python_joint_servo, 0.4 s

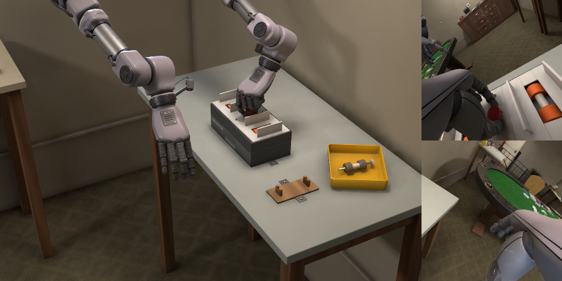R joints 41 -18 26 147 35 -151, 621 44 166, 0 0 -100, 100 0 0, 96, tips 15 -12 123, 26 105 124, 5 106 125, -16 106 122, -40 102 103. L joints 1 22 76 59 -73 -87, 379 338 103, 1 2 -100, -30 95 2, 9, tips 14 -30 124, 22 -63 125, 5 -45 63, -12 -43 56, -28 -40 51. Torso joints 761. Base. Camera 1942 -349 1124, -79 28 -55, 35 94 -2
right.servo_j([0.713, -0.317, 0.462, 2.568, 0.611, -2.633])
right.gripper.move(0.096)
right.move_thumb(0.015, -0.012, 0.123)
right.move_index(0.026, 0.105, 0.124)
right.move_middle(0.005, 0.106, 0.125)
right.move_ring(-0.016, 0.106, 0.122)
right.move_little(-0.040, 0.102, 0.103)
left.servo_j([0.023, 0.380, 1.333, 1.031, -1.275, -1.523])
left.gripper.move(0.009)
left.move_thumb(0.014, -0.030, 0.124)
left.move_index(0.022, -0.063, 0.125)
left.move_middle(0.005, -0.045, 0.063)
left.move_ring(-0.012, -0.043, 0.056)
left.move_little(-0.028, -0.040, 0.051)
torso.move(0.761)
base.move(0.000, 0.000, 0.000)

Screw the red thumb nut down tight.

right.servo_j([0.709, -0.317, 0.470, 2.572, 0.615, -2.639])
left.servo_j([0.367, 0.225, 0.894, 0.635, -1.769, -2.435])
left.gripper.move(0.000)
left.move_thumb(0.016, -0.033, 0.123)
left.move_index(0.022, -0.060, 0.124)
left.move_little(-0.027, -0.040, 0.051)
